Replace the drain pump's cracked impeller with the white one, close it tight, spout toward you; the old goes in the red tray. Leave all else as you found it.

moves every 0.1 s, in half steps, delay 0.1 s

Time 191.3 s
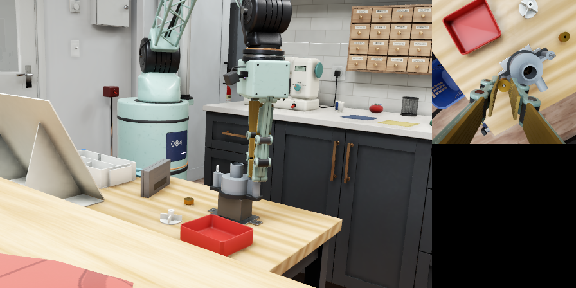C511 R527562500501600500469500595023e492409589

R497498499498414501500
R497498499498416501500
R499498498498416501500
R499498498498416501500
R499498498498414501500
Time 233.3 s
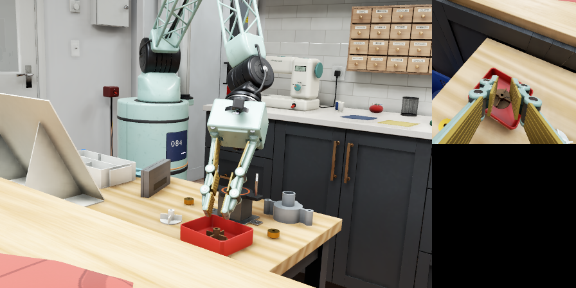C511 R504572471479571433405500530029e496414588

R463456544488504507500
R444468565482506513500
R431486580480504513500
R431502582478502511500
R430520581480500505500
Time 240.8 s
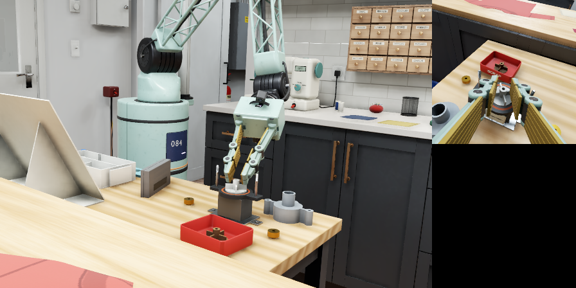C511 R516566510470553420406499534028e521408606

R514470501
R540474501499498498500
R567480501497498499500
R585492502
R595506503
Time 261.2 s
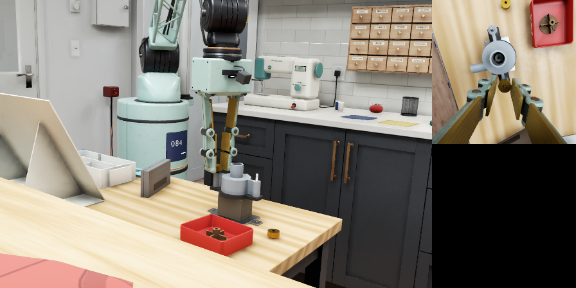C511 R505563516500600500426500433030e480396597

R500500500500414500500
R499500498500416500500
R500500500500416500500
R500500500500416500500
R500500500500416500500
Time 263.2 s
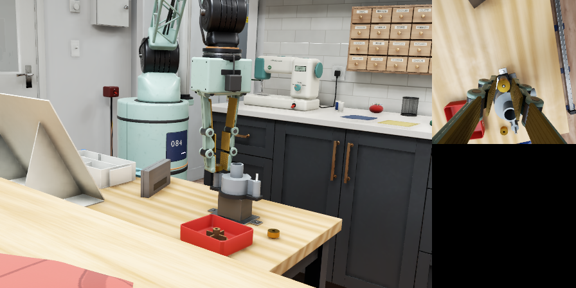C511 R505562516500600500576499565030e480396597

R500500500500416500500
R500500500500416500500
R500498500498416501500
R500500500498414501500
R500500500500416500500
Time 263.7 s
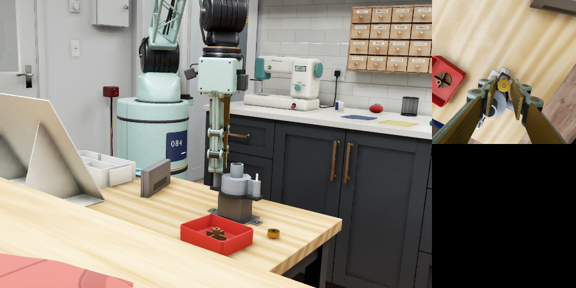C511 R505562516500600500508500600030e480396597

R500500500501416502500
R500500500500416500500
R502500499500414500500
R499500498500416500500
R500500500500416500500
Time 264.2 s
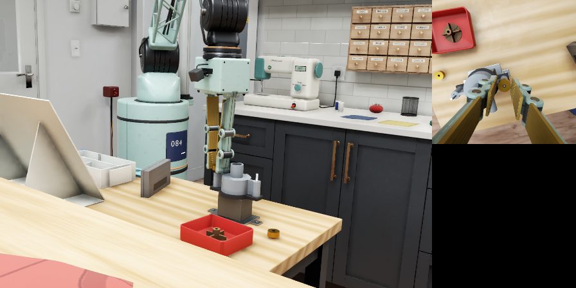C511 R505562516500600500436500577030e480396597

R500500500500416500500
R500500500500420500470
R500500500500444500500
R500498500500472500500
hold
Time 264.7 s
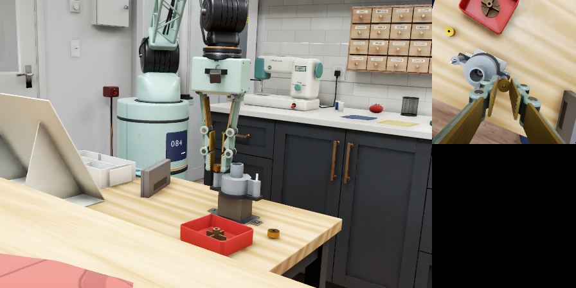C511 R505562516500600500404500529023e480396597

hold
hold
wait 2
R502498499500536500500
R502498499500570500500
R502498499500586500500
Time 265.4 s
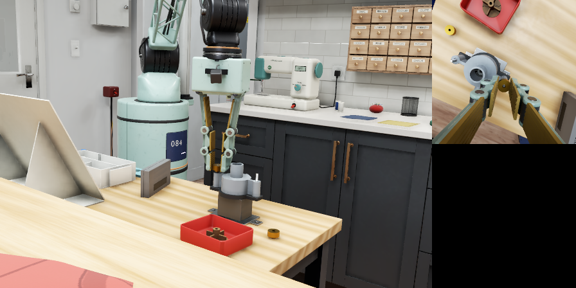C511 R505562516500600500410500544023e480396597

R502498499500586500500
R502498499500586500500
R502498499500588500500
R502498499500588500500
R502498499500588500500
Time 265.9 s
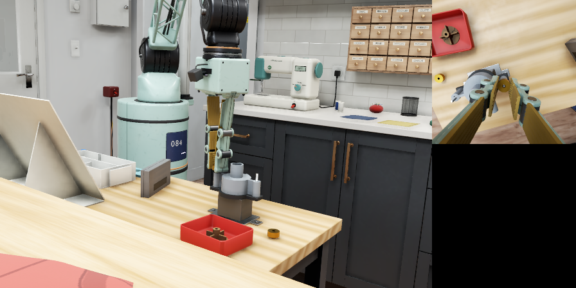C511 R505562516500600501467499594023e480396597

R502498499500588500500
R502498499500586500500
R502498499500586500500
R502498499500588500500
R502498499500588500500
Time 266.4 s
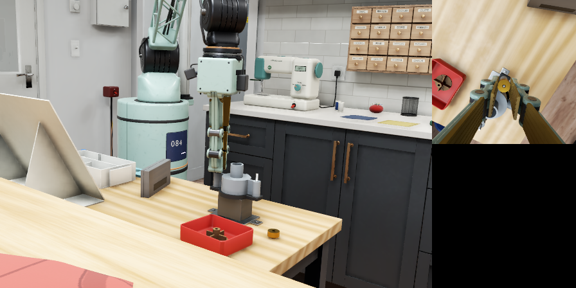C511 R505562516500600501542499591023e480396597

R502498499500586500500
R502498499500586500500
R502498499500588500500
R502498499500588500500
R502498499500588500500
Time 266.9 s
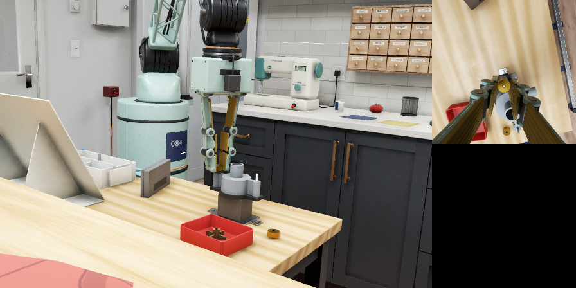C511 R505562516500600501594500535023e480396597

R502498499500588500500
R502498499500586500500
R502498499500586500500
R502498499500588500500
R502498499500588500500
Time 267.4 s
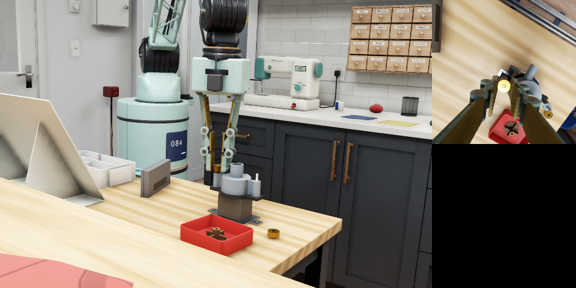C511 R505562516500600501591500459023e480396597

R502498499500588500500
R502498499500586500500
R502498499500588500500
R502498499500588500500
R502498499500588500500
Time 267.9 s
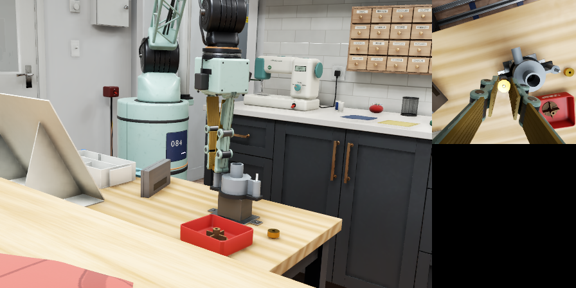C511 R505562516500600501535500406023e479396597

R502498499500586500500
R502498499500586500500
R502498499500586500500
R502498499500588500500
R502498499500588500500
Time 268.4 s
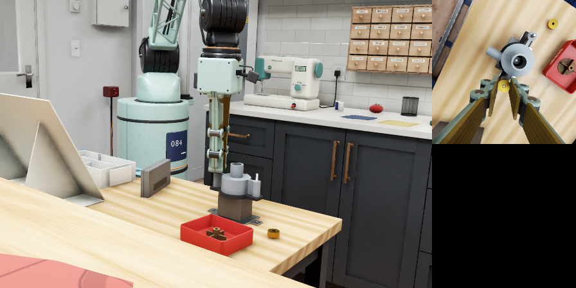C511 R505562516500600500467500406023e480396597

R502498499500588500500
R502498499500582500510
R502498499500558500507
R502498499500530500500
R500500500
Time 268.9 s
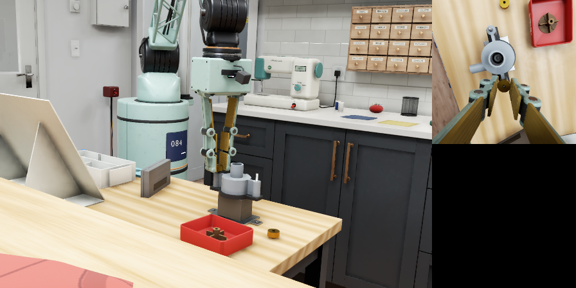C511 R505562516500600500413500451033e480396597

hold
hold
hold
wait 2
R500500500500466500500
R500500500500432500500
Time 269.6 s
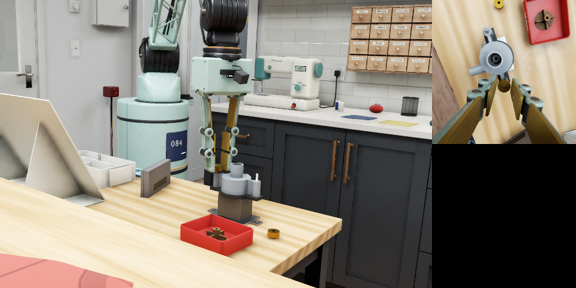C511 R505562516500600500416500446030e480396597

R500500500500416500500
R500500500500414500500
R500500500500414500500
R500500500500416500500
R500500500500416500500
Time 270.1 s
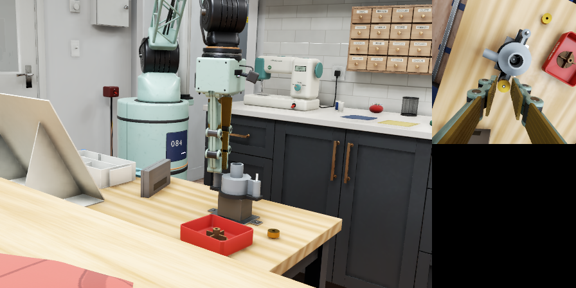C511 R505562516500600500478500402030e480396597

R500500500500416500500
R500500500500416500500
R500500500500416500500
R500500500500416500500
R500500500500416500500
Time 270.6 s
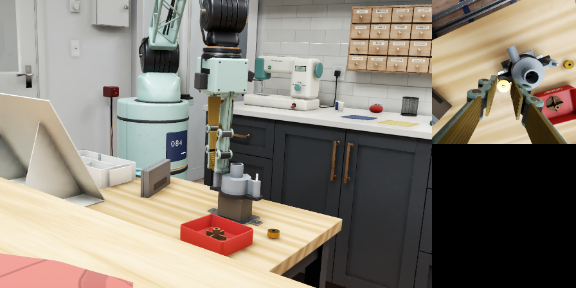C511 R505562516500600500553500415030e480396597

R500500500500414500500
R500500500500414500500
R500500500500416500500
R500500500500416500500
R500500500500416500500
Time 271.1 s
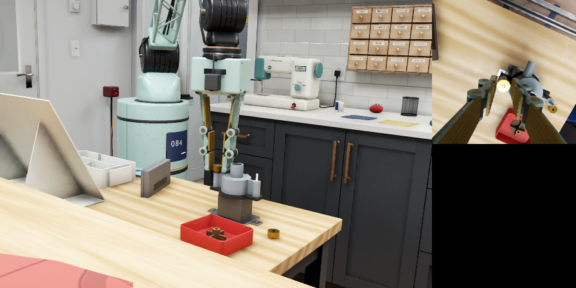C511 R505562516500600500597500477030e480396597

R500500500500416500500
R500500500501416502500
R500500500501416502500
R500500500500416500500
R500500500500414500500
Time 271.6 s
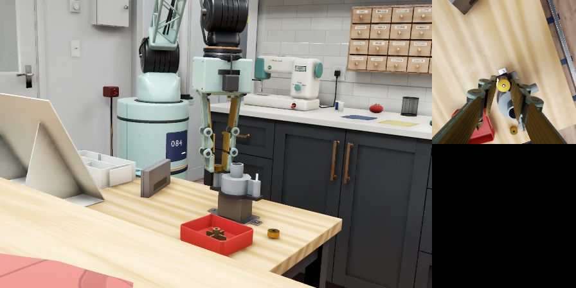C511 R505562516500600501585500552030e480396597

R500500500500416500500
R500500500500416500500
R500500500500416500500
R500500500500416500500
R500500500500414500500
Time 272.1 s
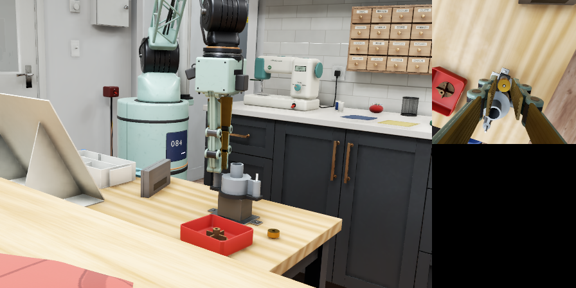C511 R505562516500600500532500595030e480396597

R500500500500416500500
R500500500500416500500
R500500500500414500500
R500500500500414500500
R500500500500416500500
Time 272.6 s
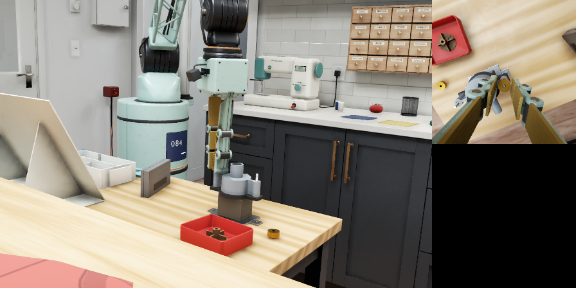C511 R505562516500600500449500586030e480396597

R500500500500416500500
R500500500500416500500
R500500500500420500470
R500500500500446500500
R500500500500474500500
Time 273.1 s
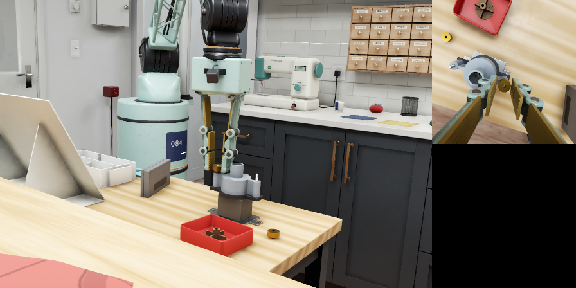C511 R505562516500600500406500533027e480396597

R500500500500492500500
R502500499500498500500
hold
hold
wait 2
R502500499500536500500
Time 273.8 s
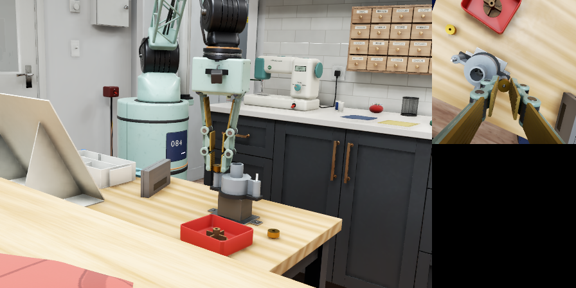C511 R505562516500600500404500529023e480396597

R502500499500570500500
R502500499500584500500
R502500499500586500500
R502500499500588500500
R502500499500586500500
